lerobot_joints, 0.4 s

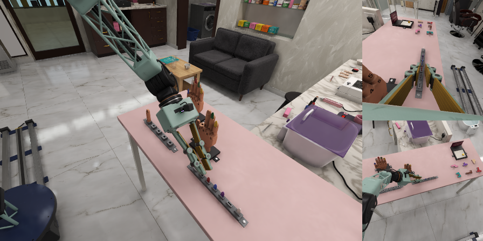R joints 27 70 76 -85 44 -47, 853 -690 900, -1 -78 -63, -100 0 1, 18. Torso joints 265. Camera 571 -895 1395, 49 58 -65, 79 -62 3
{"j1.pos": 27.3, "j2.pos": 69.9, "j3.pos": 75.5, "j4.pos": -84.5, "j5.pos": 44.4, "j6.pos": -46.9, "grip.pos": 10, "t1.pos": 264.6}

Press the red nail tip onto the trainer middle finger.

{"j1.pos": 28.6, "j2.pos": 72.1, "j3.pos": 73.1, "j4.pos": -86.6, "j5.pos": 43.5, "j6.pos": -46.5, "grip.pos": 10, "t1.pos": 264.6}
